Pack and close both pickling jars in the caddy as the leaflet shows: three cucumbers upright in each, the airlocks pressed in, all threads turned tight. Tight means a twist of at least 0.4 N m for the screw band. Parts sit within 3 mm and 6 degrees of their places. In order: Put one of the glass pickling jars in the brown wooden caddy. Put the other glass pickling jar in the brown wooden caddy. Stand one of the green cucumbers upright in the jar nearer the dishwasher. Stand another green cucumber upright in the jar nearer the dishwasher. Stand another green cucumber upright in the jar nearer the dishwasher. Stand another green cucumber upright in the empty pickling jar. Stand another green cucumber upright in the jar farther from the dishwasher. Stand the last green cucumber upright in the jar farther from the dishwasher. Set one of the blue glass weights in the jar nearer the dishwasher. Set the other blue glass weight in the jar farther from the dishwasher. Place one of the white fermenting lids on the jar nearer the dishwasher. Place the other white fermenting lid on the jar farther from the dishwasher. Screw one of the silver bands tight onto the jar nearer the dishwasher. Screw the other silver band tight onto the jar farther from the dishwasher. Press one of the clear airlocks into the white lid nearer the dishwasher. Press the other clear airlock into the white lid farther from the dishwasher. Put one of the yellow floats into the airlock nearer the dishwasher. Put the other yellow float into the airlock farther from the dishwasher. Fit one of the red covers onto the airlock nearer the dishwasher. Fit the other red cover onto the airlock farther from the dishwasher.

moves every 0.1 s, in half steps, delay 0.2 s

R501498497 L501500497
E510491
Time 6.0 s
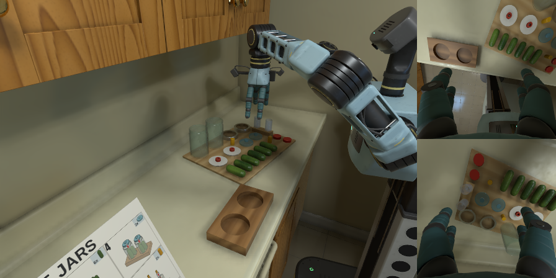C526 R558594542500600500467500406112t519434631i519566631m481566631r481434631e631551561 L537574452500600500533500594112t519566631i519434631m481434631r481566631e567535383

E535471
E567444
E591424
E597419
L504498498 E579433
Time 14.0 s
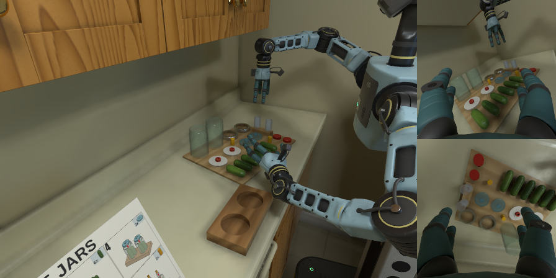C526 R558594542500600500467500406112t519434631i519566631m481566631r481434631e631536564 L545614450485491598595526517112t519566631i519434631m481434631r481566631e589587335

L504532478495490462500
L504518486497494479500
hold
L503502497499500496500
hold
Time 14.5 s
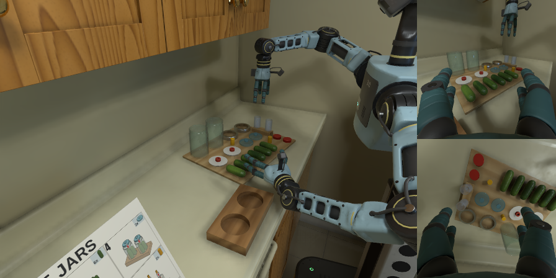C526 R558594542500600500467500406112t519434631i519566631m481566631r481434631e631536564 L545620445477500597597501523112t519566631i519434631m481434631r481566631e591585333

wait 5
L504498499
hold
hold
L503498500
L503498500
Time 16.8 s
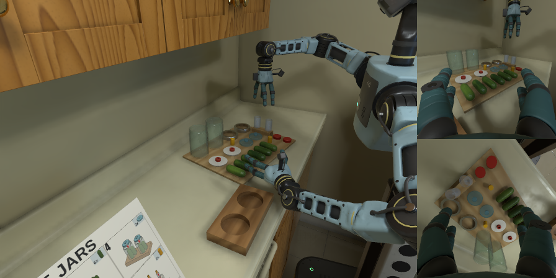C526 R560597538502600495534494406112t519434631i519566631m481566631r481434631e632545567 L545620445478500597597500522112t519566631i519434631m481434631r481566631e591584333

R527514500491370511500e518552514
R528512507492366512500e523554514
R531512513494362514500e525554513
R532510520496362514500e528552510 Le497502503
R534510526498364515500e532548509 Le497502503
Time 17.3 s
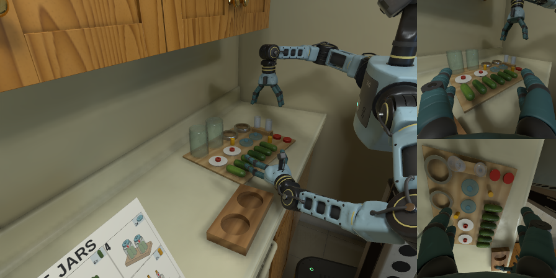C526 R565600538502600490595496469112t519434631i519566631m481566631r481434631e636555569 L545620445478500597597500522112t519566631i519434631m481434631r481566631e591584333

R535508530501368516500e536544507
R537506534502374514500e535538506
R538504539505380512500e534532504
R538502539507386510500e532528503
R538500539510394508500e535522503
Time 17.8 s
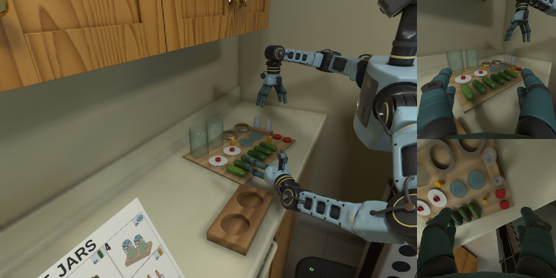C526 R572602545500600492577505563112t519434631i519566631m481566631r481434631e643564571 L545620445478500597597500522112t519566631i519434631m481434631r481566631e591584333

R535500536510404505500e528518501
R534500534510414505500e531514502
R528498531508426503500e521512500
R526498525507438502500e518512499
R520496519507452499500
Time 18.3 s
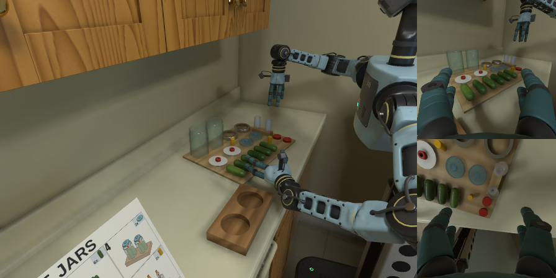C526 R579602552499600497525503597112t519434631i519566631m481566631r481434631e650567572 L545620445478500597597500522112t519566631i519434631m481434631r481566631e591584333

R515498513504466499500
R510498508504480499500
hold
hold
hold
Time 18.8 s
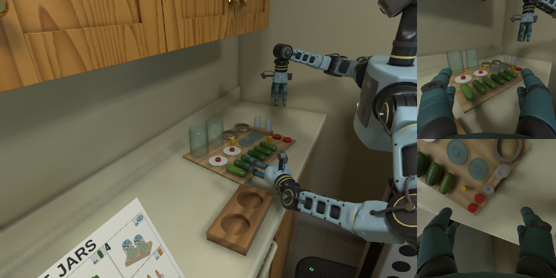C526 R581602555500600500506500600112t519434631i519566631m481566631r481434631e652568572 L545620445478500597597500522112t519566631i519434631m481434631r481566631e591584333

hold
hold
hold
R504498499
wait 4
B501504507
B501513522
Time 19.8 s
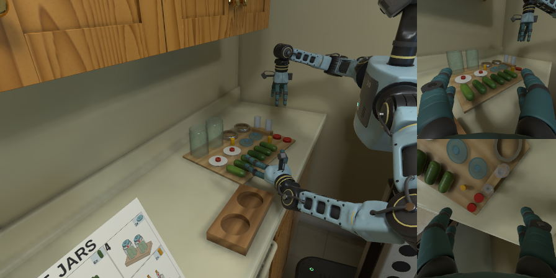C526 R581601555500600500505500600112t519434631i519566631m481566631r481434631e652568572 L545620445478500597597500522112t519566631i519434631m481434631r481566631e591584333

B502525539
B503534554
B503541564
B503544569
B503543568
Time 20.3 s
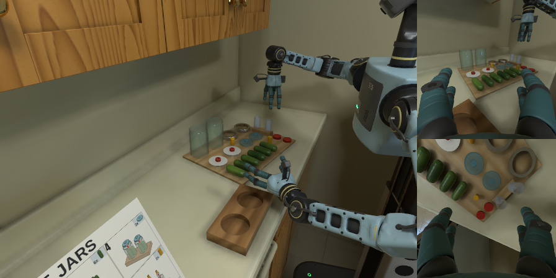C526 R560602531500600500491500600112t519434631i519566631m481566631r481434631e628568558 L541620417463500593593500537112t519566631i519434631m481434631r481566631e603584313

B502537561
B502530549
B502520532
B501509514
hold
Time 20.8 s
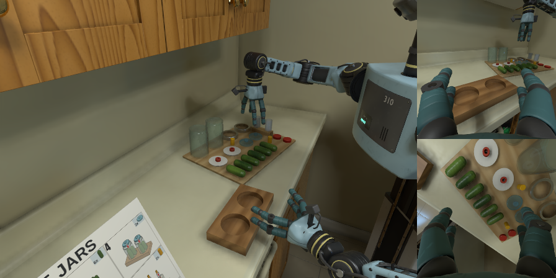C526 R539601495500600501472499596112t519434631i519566631m481566631r481434631e600568535 L542620380447500585585500553112t519566631i519434631m481434631r481566631e623584289

hold
hold
hold
hold
hold
